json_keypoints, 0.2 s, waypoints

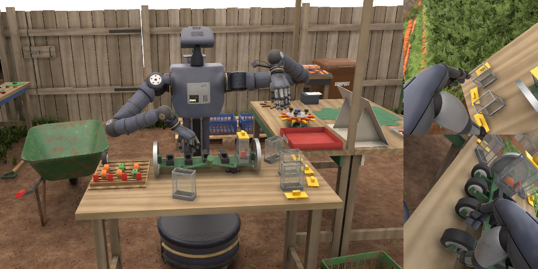R 367 -78 72, 1 1 -100, 9 100 1, 44, tips 14 16 125, 23 76 125, 7 75 125, -10 41 61, -22 40 55. L 466 321 315, 0 0 -100, -100 4 0, 96, tips 15 12 123, 21 -106 124, 4 -106 125, -13 -107 122, -28 -104 102. Base. Camera 2091 -178 750, -94 9 -33, 10 99 -1
{"right": {"points": [366.3, -79.7, 191.5, 363.9, -109.8, 71.1, 369.9, -46.2, 72.0], "thumb": [14.4, 16.5, 124.5], "index": [23.2, 75.9, 125.4], "middle": [6.8, 75.0, 125.0], "ring": [-10.0, 41.0, 60.5], "little": [-21.7, 39.7, 54.9]}, "left": {"points": [466.3, 320.1, 435.0, 408.2, 322.7, 315.0, 524.1, 318.6, 314.9], "thumb": [15.1, 12.0, 123.1], "index": [21.1, -105.7, 124.2], "middle": [4.0, -106.2, 125.3], "ring": [-12.5, -106.9, 121.5], "little": [-28.1, -104.4, 102.2]}, "base": [0.0, 0.0, 0.000]}

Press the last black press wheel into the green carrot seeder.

{"right": {"points": [365.6, -89.1, 219.7, 363.1, -119.1, 99.3, 369.1, -55.8, 100.2], "thumb": [14.5, 16.7, 124.6], "index": [23.8, 75.8, 125.5], "middle": [6.8, 75.2, 124.9], "ring": [-9.8, 41.5, 64.2], "little": [-20.8, 38.8, 59.1]}, "left": {"points": [466.3, 320.0, 434.9, 408.2, 322.7, 315.0, 524.1, 318.6, 314.9]}, "base": [0.0, 0.0, 0.001]}
